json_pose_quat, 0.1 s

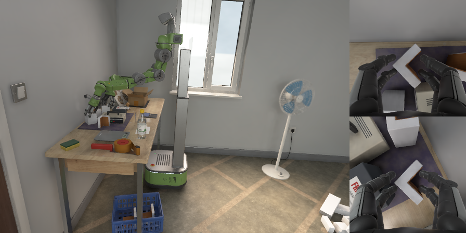R 579 174 89, 16 37 -91, 91 -42 -1, 49, tips 18 -33 146, 18 33 146, -18 33 146, -18 -32 146. L 632 441 90, 41 -2 -91, -4 -100 0, 50, tips 18 33 146, 18 -33 147, -18 -33 147, -18 33 147. Base. Camera -51 2007 657, 0 -95 -33, -100 -2 6
{"right": {"position": [0.579, 0.174, 0.089], "rotation": [0.115, -0.824, -0.527, -0.173], "gripper": 0.049, "thumb": [0.018, -0.033, 0.146], "index": [0.018, 0.033, 0.146], "middle": [-0.018, 0.033, 0.146], "ring": [-0.018, -0.032, 0.146]}, "left": {"position": [0.632, 0.441, 0.090], "rotation": [0.005, 0.978, -0.021, 0.209], "gripper": 0.050, "thumb": [0.018, 0.033, 0.146], "index": [0.018, -0.033, 0.147], "middle": [-0.018, -0.033, 0.147], "ring": [-0.018, 0.033, 0.147]}, "base": [0.000, 0.000, 0.000]}

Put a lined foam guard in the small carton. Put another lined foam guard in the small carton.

{"right": {"position": [0.579, 0.174, 0.076], "rotation": [0.115, -0.824, -0.527, -0.176], "gripper": 0.050, "ring": [-0.018, -0.033, 0.146]}, "left": {"position": [0.632, 0.441, 0.076], "rotation": [0.004, 0.977, -0.021, 0.211]}}
